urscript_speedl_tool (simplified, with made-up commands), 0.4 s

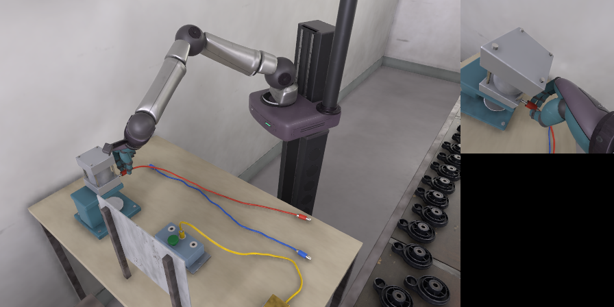R -357 708 858, -1 100 -2, -76 0 65, 9, tips 15 33 124, 24 58 126, 7 56 125, -10 42 56, -22 42 51. Base. Camera 861, -1 60 80, 100 1 0

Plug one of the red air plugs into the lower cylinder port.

speedl(in_tool([0.019, -0.002, -0.001, 0.00, 0.00, 0.04]), a=5)
rq_move(255)
set_thumb([0.000, 0.000, 0.000])
set_index([0.000, 0.000, 0.000])
set_middle([0.000, 0.000, 0.000])
set_ring([0.000, 0.000, 0.000])
set_little([0.000, 0.000, 0.000])
set_base([0.000, 0.000, 0.000])
